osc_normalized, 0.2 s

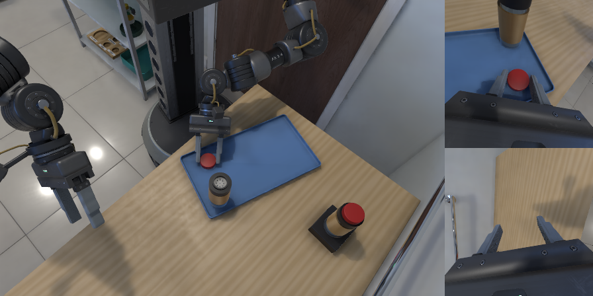R 536 -543 222, 73 -11 -68, -64 -47 -61, 73. L 470 -228 22, 62 -47 -63, -60 -80 0, 45. Base. Camera 795 -454 776, -38 32 -87, 57 82 5

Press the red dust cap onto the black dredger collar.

[0.000, 0.000, 0.000, 0.000, 0.000, 0.000, -0.33, -0.001, -0.003, 0.106, -0.004, -0.002, -0.070, 0.48, 0.000, 0.000, 0.000]
